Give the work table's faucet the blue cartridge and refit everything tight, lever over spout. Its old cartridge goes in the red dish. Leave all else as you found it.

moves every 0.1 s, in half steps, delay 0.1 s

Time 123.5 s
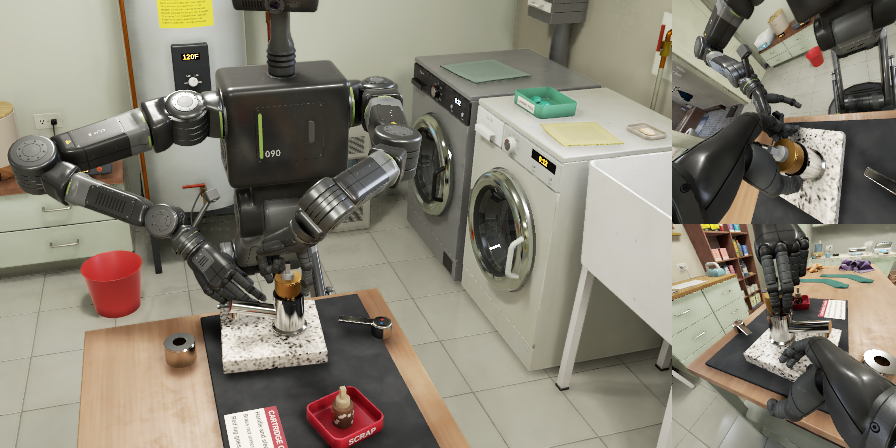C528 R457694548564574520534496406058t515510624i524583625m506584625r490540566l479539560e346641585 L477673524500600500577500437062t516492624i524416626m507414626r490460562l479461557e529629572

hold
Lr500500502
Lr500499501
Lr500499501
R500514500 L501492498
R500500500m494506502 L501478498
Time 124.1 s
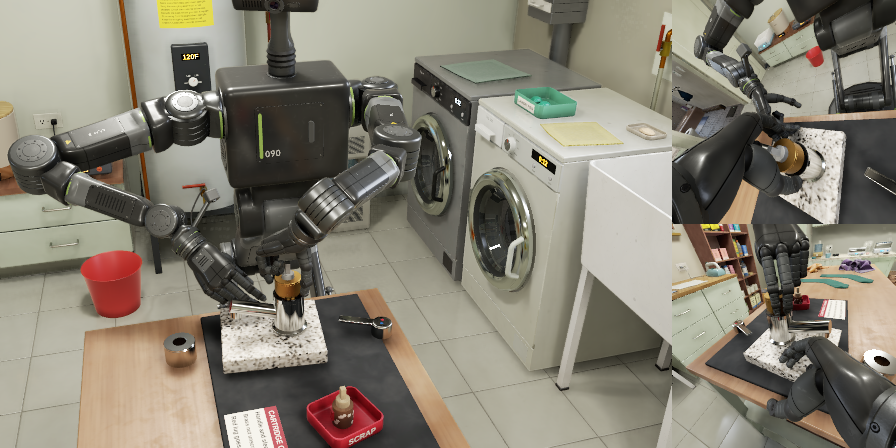C528 R457694548564574520534496406058t515510624i524583625m506584625r490540566l479539560e346641585 L477673524500600500577500437062t516492625i524416626m506415626r491460565l479461559e529629572

R488484493507504504500t500495500i500505500m494511501 L501452498e493468500
R466468479506510502500t500492501i500509500m495515500 L503426499e487454501
R443460467504518500500t500493500m498511499 L506416502502494501500e494454506
R422466458501522498500m504499499 L512426507503484502500
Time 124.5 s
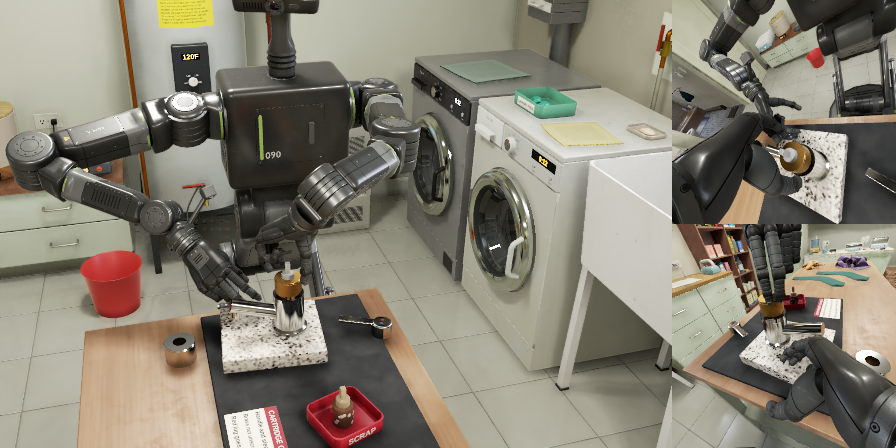C528 R454690546564574520531499405071t515505624i524588626m501595627r490540566l479539560e344638588 L477664523500600500577500437062t516492625i524416626m506415626r491460566l479461559e527623572

R410478451501526498500t500499500m506494499 L524448508503474502500
R414490446501528498500 L531478508505468503500
R418500439499530497500 L533494507507464504500
R423510435499530497500 L533502507507462504500
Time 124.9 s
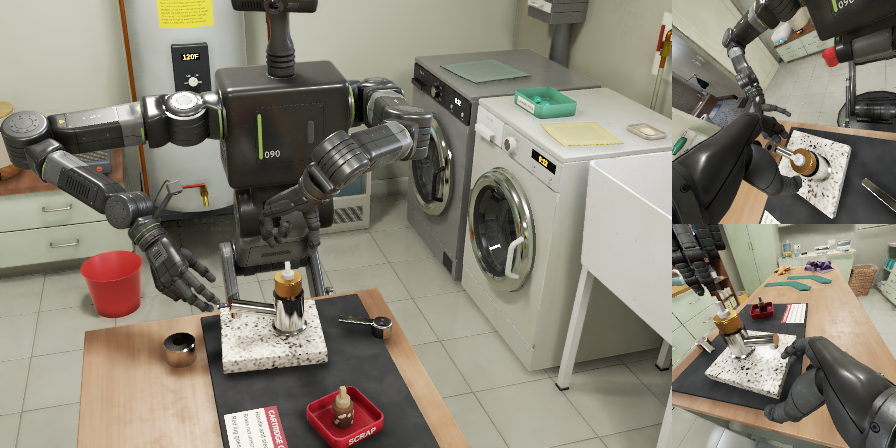C528 R436685535568573509513500401076t515502624i524592625m506593626r490540566l479539560e339631599 L480653524498600502587503450062t516492625i524416626m506415626r491460566l479461559e536619574

R431520433499530497500 L532502506507462504500
R440528434499530497500 L531502508507462504500e567504521
R456528446499526497500 L531500508507462504500
R471520463501520498500 L532500509507462504500
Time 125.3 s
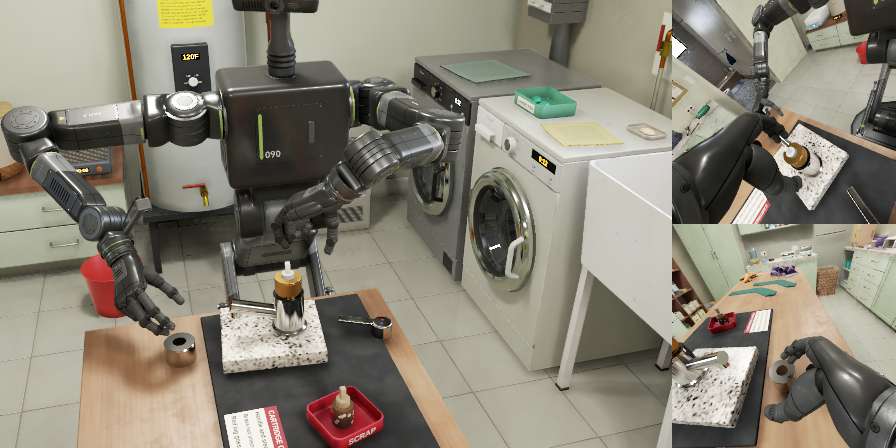C528 R421690520570571493491499400075t515502625i524592625m506593626r490540566l479539560e338631601 L487654525494600507597507477062t516492625i524416626m506415626r491460566l479461559e552621577

R484510480 L532502509507464504500
R493504493500504500500 L532502509505464503500
L532502509505462503500
L532502509507462504500e551496532
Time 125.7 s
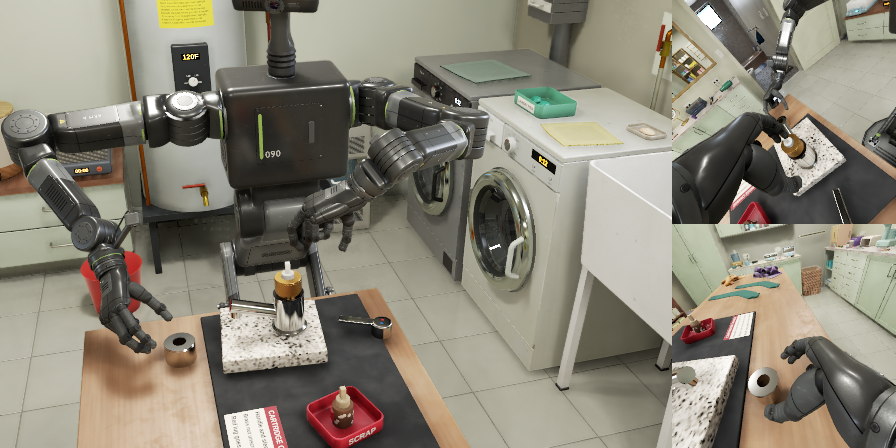C528 R416693514570571488482500402075t515502625i524592625m506593626r490540566l479539560e339632600 L493654526490599509599510505062t516492625i524416626m506415626r491460566l479461559e564622583

L532504509507464504500
L531504508507464504500
L532506509507462504500
L534508510507462504500
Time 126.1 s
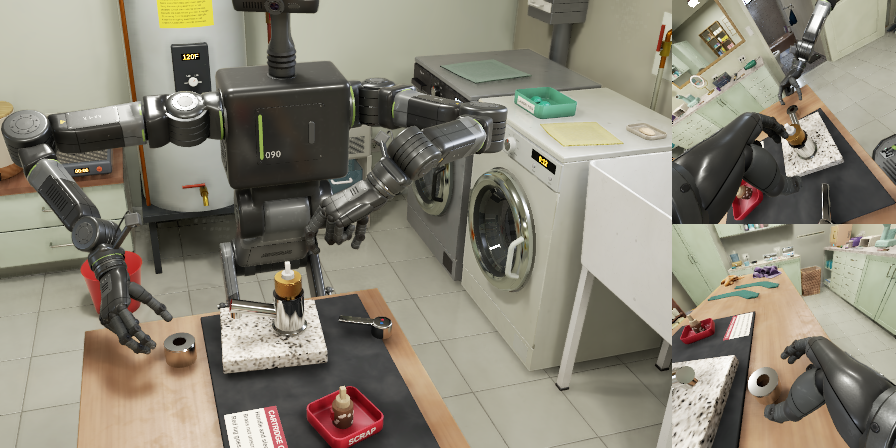C528 R416693514570571487482500402075t515502625i524592625m506593626r490540566l479539560e339632600 L499655528484598510594512532062t516492625i524416626m506415626r491460566l479461559e575622590

L534512510507464504500t499498500i500501500m500501500
L532514509507464504500t500491500i500504500m500505499r499500499l500499499e534492536
L535516508506462506500t500497500i500501500m500502500r499500500l500499500e535492538
L535518508506462506500t500501500r500500501l500500501e534494540
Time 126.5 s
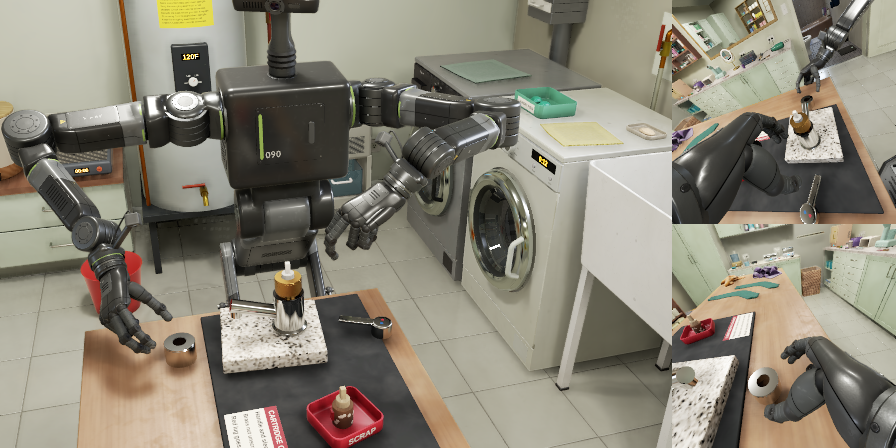C528 R416693514570571487482500402075t515502625i524592625m506593626r490540566l479539560e339632600 L506658529479597510581512557057t515489625i524417626m506417625r490460565l479461559e583621598

L534522510506464506500
L536524511506464506500
L537528509506464506500
L537530509506462506500
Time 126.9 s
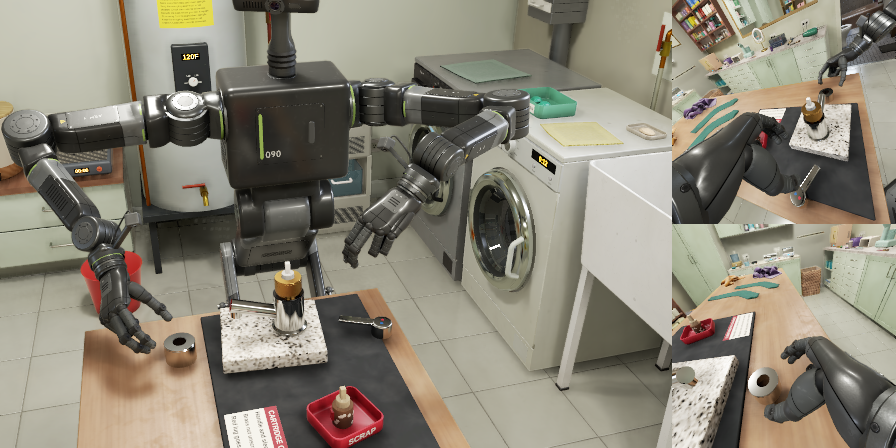C528 R416693514570571487482500402075t515502625i524592625m506593626r490540566l479539560e339632600 L513663530472596508562512577057t515489625i524417626m506417626r490460566l479461560e590621606

L536532511507462507500
L537534512507462507500e518490532
L539536510507464507500
L537534509506464506500
